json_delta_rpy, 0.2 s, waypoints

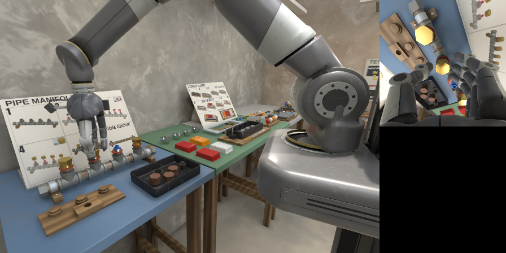R 664 142 965, 0 0 -100, 71 -70 0, 45, tips 0 -35 176, 30 33 178, 0 33 178, -30 33 178. Base. Camera 119 510 1199, 45 -85 -27, -88 -47 -1

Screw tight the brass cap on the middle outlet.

{"arm": {"position": {"x": 0.1, "y": 0.1, "z": -0.1}, "rotation": {"roll": 0.0, "pitch": 0.0, "yaw": 26.5}, "thumb": {"thumb_x": 0.0, "thumb_y": -0.7, "thumb_z": -0.1}, "index": {"index_x": 0.0, "index_y": 0.5, "index_z": -0.4}, "middle": {"middle_x": 0.0, "middle_y": 0.1, "middle_z": -0.1}, "ring": {"ring_x": 0.0, "ring_y": 0.1, "ring_z": 0.3}}, "base": {"forward": -0.1, "left": 0.0, "turn_left": 0.0}}
